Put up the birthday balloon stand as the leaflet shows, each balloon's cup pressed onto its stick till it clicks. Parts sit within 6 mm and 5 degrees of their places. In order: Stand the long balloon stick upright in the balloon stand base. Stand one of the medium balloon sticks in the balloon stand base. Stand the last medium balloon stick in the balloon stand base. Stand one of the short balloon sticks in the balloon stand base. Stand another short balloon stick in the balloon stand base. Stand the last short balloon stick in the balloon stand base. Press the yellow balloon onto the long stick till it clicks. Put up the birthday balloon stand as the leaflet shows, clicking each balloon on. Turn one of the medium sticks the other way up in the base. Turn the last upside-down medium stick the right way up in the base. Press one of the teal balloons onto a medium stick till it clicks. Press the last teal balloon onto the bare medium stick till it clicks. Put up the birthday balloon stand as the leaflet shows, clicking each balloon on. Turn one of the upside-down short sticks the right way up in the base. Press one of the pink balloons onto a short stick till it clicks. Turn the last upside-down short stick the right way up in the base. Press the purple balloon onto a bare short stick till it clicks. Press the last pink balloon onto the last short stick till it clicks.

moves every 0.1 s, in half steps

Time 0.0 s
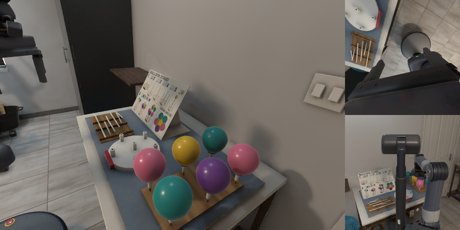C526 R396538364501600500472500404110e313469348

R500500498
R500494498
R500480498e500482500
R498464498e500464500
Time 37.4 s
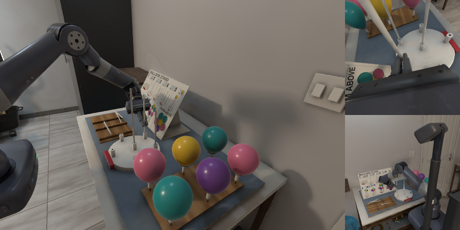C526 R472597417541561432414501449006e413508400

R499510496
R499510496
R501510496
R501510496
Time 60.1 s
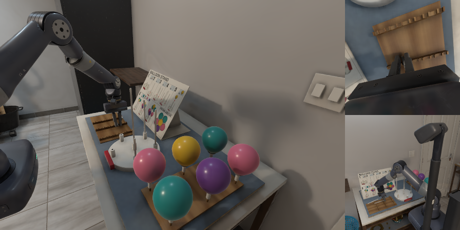C526 R430616448511598482415500447014e400500402

R498488498
R496470503
R495454507502500502500
R495448507507498507500
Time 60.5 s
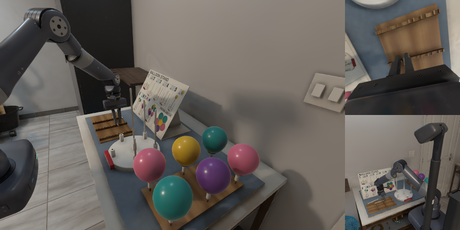C526 R430611449511598483415500447014e398497401

R495454505515498513500
R496468503522500518500
R498480502529500525512
R498488500539498531500
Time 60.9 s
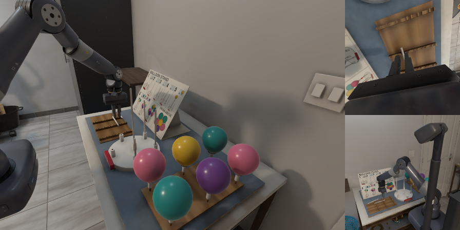C526 R429604450500600495416498446014e401491394

R498490498545498532500
R500490498549500533500
R500492498549502531500
R500492498546504528500
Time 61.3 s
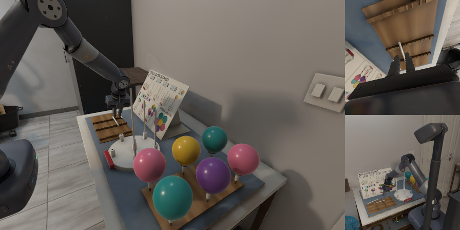C526 R429602451474591531417496444022e409487385

R498494498541504523500
R498496498536504518500
R496502501529504515500
R493508505522502510500
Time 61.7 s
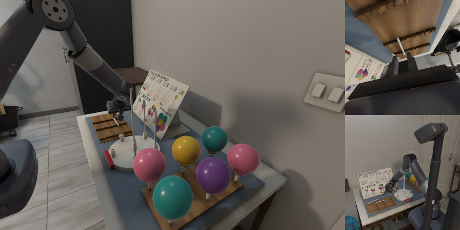C526 R429602451464576554416499446026e416489382

R492516510515502505500
R492518510507500503500
R493512507
hold
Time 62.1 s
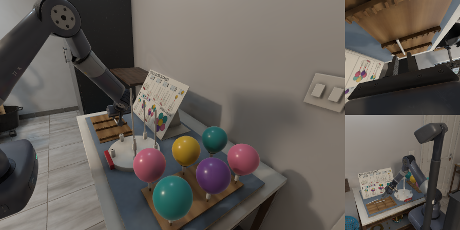C526 R428606453462571559416500446026e418493384

R498500498
hold
R500498498
hold
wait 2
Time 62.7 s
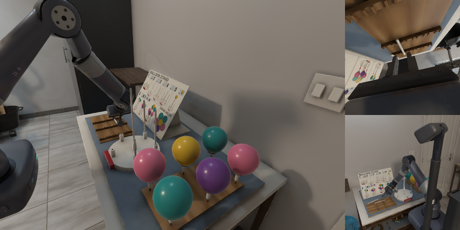C526 R427606453462571559416500446026e418493384

R493508507500500500493
R487520519
R481530528500502500500
R479534530
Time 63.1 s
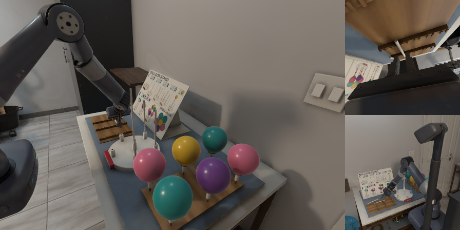C526 R425611458463571560415500447019e418496388

R481532528
R484526523502500500500
R487520517
R492514512
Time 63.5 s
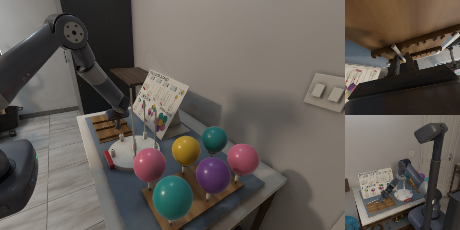C526 R421617463463571560415500447019e417502393

R495506505
hold
hold
R499498496500500500481
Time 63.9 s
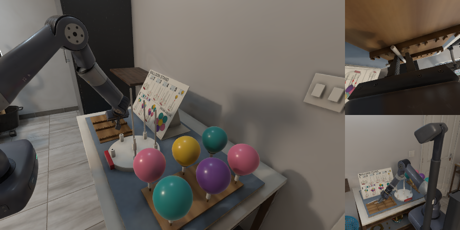C526 R421617463463571560415500447017e417503394

hold
hold
hold
hold
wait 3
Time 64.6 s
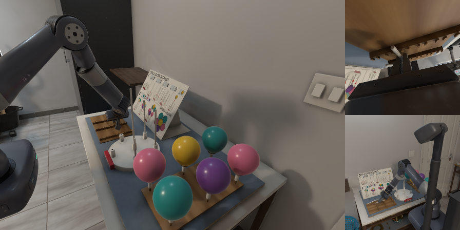C526 R421617463463571560415500447006e417503394

R500480498
R501464496
R502452487495500497500
R504448477489498494500
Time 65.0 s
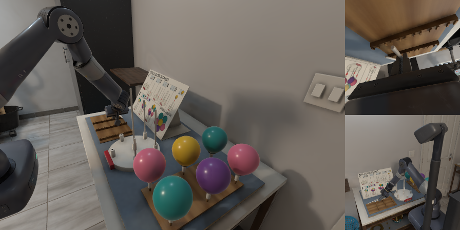C526 R421610462464573558415500447006e415498391

R510450455478496490500
R517460432466496484500
R524466410455496478500
R529468395446496474500
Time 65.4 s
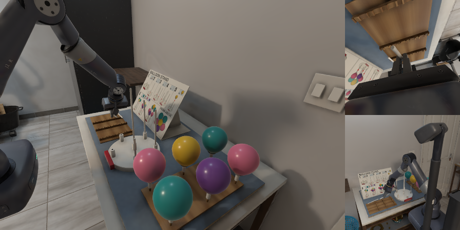C526 R426601447473589536416496445006e409486383

R530470390443496470500
R532472388443496468500
R532474388443498466500
R532474392444500464500
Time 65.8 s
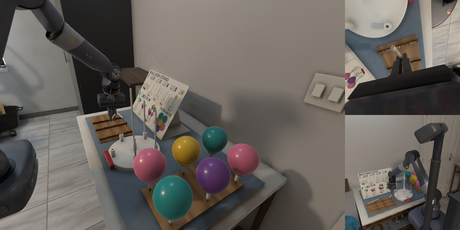C526 R432595424495600496416494446006e401477377

R531472394444500464500
R531470394446500461500
R530472399448500463500
R527474405452500464500
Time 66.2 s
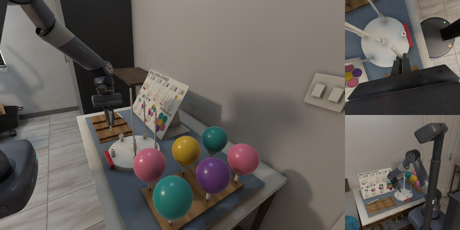C526 R439590402521589460414496448006e397475376

R523480418458500469500
R521486427464500472500
R517500442474500481500
R515512452481500487500
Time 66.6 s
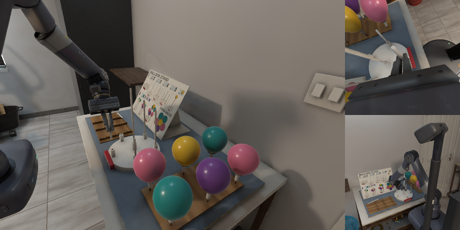C526 R443588388535573441414500449006e397477379

R512518467491500494500
R508518478
R504510487
hold
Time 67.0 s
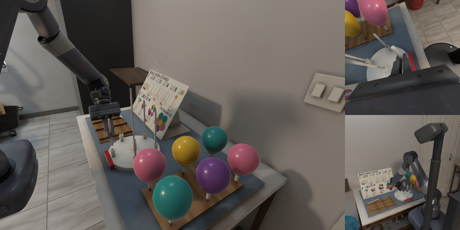C526 R445591384536570439414500449006e399479381

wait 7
R502500498
hold
hold
hold
R500502498
R499506496
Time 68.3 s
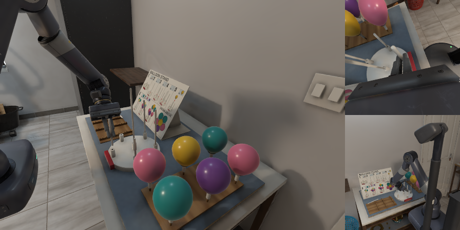C526 R445591384536571439414500449006e399479381

R499510496
R499512496502500500500
R499510496
R499510496
